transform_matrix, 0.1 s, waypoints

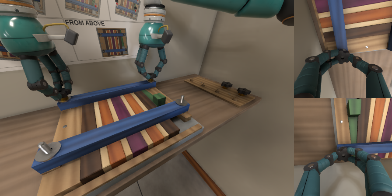R 507 -177 89, 1 3 -100, -11 99 3, 20, tips 0 -20 144, 12 17 145, -12 18 145. L 477 92 88, 1 -1 -100, -100 8 -1, 20, tips 0 20 144, 12 -17 145, -12 -16 145. Base. Head -22 33. Camera 191 -34 210, 78 -31 -55, -37 -93 0
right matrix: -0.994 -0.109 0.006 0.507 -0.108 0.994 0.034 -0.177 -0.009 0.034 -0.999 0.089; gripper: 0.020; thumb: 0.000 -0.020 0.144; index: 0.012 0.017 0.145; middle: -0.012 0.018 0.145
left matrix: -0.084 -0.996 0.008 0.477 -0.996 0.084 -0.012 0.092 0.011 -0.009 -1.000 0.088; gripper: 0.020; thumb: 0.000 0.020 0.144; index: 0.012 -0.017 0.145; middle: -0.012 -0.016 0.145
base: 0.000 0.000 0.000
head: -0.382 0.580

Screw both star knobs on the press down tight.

right matrix: -0.986 0.168 0.003 0.506 0.168 0.985 0.039 -0.175 0.003 0.039 -0.999 0.090; gripper: 0.006; thumb: 0.000 0.002 0.135; index: 0.012 0.004 0.140; middle: -0.012 0.004 0.140
left matrix: -0.357 -0.934 0.010 0.478 -0.934 0.357 -0.006 0.093 0.002 -0.012 -1.000 0.088; gripper: 0.005; thumb: 0.000 -0.006 0.132; index: 0.012 0.001 0.138; middle: -0.012 0.001 0.138
head: -0.379 0.580
